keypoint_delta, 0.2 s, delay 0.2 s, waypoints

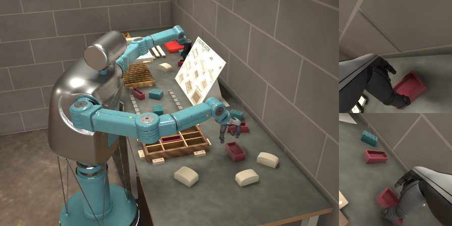R 252 904 1270, 0 100 1, 88 0 47, 42, tips 16 8 124, 15 85 125, 6 44 74. L 102 906 2229, 0 100 0, -44 0 -90, 45, tips 15 -5 125, 15 -88 126, 6 -44 74. Base. Camera 978, -1 52 86, 100 2 0

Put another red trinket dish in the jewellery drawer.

R525501478501501509501501486t500500500i500500500m500500500 L499501502503499501499499493t500500500i500500500m500499499 B500500500
